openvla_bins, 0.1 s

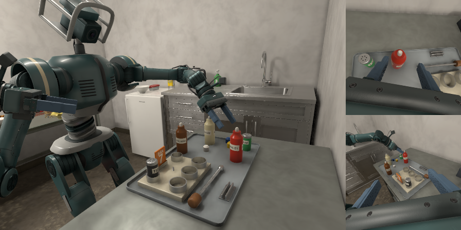R -255 -23 500, 89 13 43, 41 16 -90, 110. L 199 28 739, 49 81 -32, -76 22 -61, 66. Base. Camera 390, -6 -96 -27

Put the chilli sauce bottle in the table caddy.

128 128 128 128 128 128 255 130 130 129 128 125 127 154 128 128 128
